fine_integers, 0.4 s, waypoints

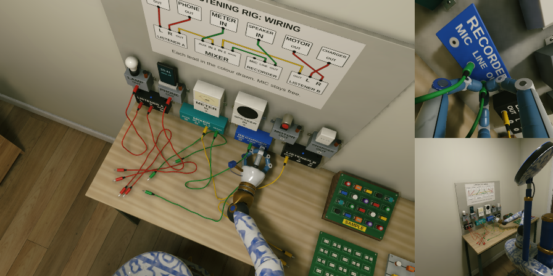R 683 -123 109, 100 0 -5, 3 -87 49, 7, tips 0 -12 131, 10 5 131, -9 6 131. Base. Camera 199 -92 1282, 35 13 -93, 38 -92 1
68254,-12270,10929,19881,5280,18879,677,0,-1222,13056,995,490,13056,-921,571,13078,0,0,0

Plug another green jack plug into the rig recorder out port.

67987,-12277,10897,19885,5276,18858,0,0,158,12142,-859,-500,11417,890,-506,11452,48,-2,7
